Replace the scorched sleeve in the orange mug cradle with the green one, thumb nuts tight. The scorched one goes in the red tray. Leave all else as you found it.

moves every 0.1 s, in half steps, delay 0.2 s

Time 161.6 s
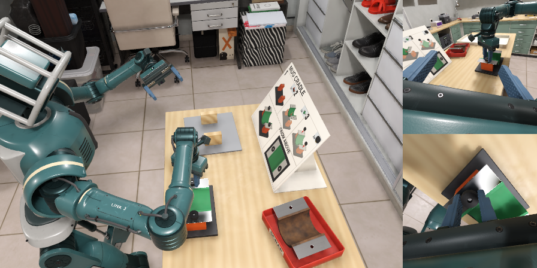C543 R471727436501600500583499444029e462674361 L452682511550508414417533454110e359715559

R500500500502620501500
R500500500502622501500
R500500500502620501500
R500500500502622501500e499498497
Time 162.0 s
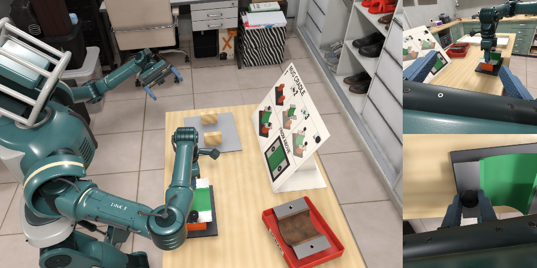C543 R471727436500600500510500401029e462673361 L452682511550508414417533454110e359715559

R500500500502620501500
R500500500500612500500
R500500500500574500500
hold
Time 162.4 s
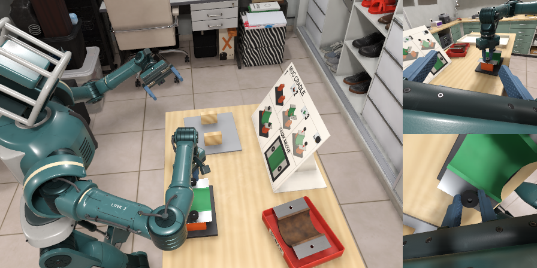C543 R471727436500600500431500428029e462673361 L452682511550508414417533454110e359715559

hold
hold
R500500500500500500510
hold
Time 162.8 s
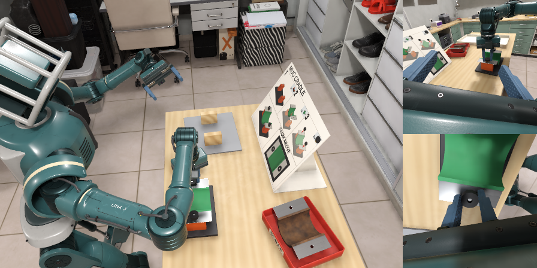C543 R471727436500600500411500454029e462674361 L452682511550508414417533454110e359715559

hold
hold
R500500500500476500500
R500500500500432500500
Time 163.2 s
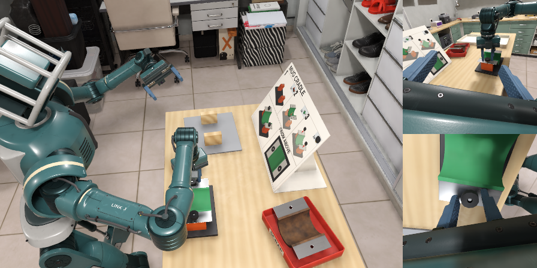C543 R471727436500600500411500454039e462674361 L452682511550508414417533454110e359715559

R500500500500398500500e501492498
R500500500500386500500
R500500500500386500500
R500500500500386500500
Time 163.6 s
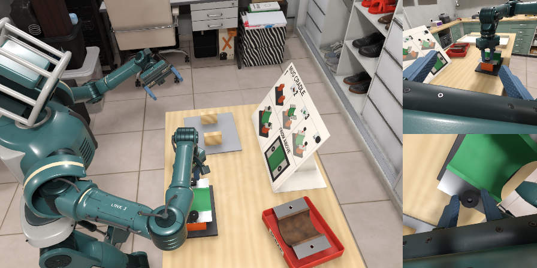C543 R471727436500600500446500416039e462673361 L452682511550508414417533454110e359715559

R500500500501386498500
R500500500501386498500
R500500500500386500500
R500500500500386500500e501492498
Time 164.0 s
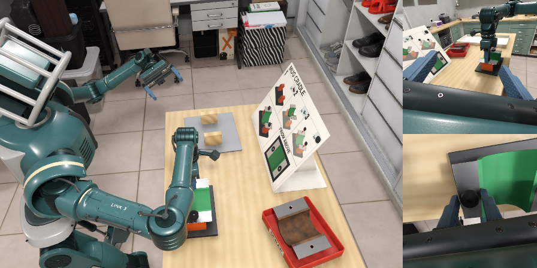C543 R471727436500600500526500403039e462674361 L452682511550508414417533454110e359715559

R500500500500386500500
R500500500501386498500
R500500500500386500500
R500500500500386500500
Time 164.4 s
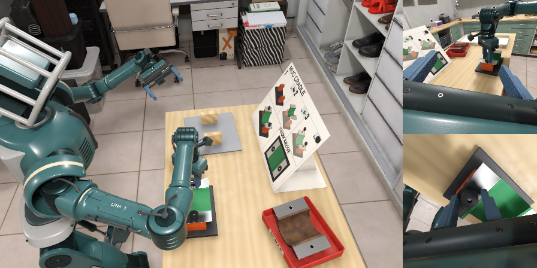C543 R471727436500600500589500454039e462673361 L452682511550508414417533454110e359715559

R500500500500386500500
R500500500501384498500
R500500500501386498500e500494500
R500500500500388500500
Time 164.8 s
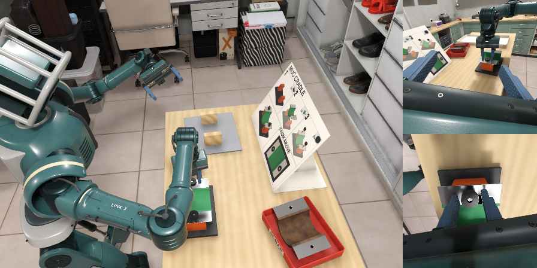C543 R471727436500600500594500535039e462674361 L452682511550508414417533454110e359715559

R500500500500388500500
R500500500500386500500
R500500500500386500500
R500500500500386500500
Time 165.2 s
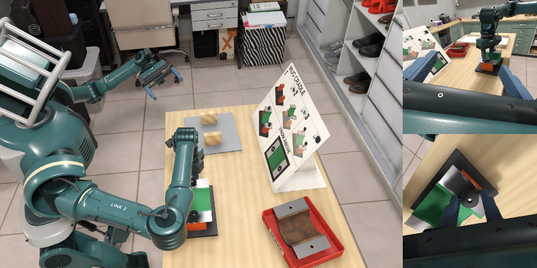C543 R471727436500600500538500592039e462673361 L452682511550508414417533454110e359715559

R500500500501386498500e500496500
R500500500501386498500
R500500500500410500500
R500500500500456500500
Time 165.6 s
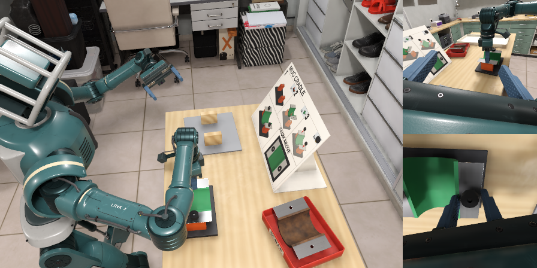C543 R471727436500600501458500591039e462674361 L452682511550508414417533454110e359715559

hold
hold
R500500500498500499461
hold
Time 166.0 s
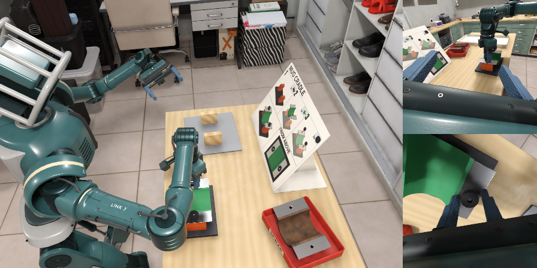C543 R471727436500600501433500574039e462674361 L452682511550508414417533454110e359715559

R500500500500500500500
hold
R500500500500508500500
R500500500502544501500
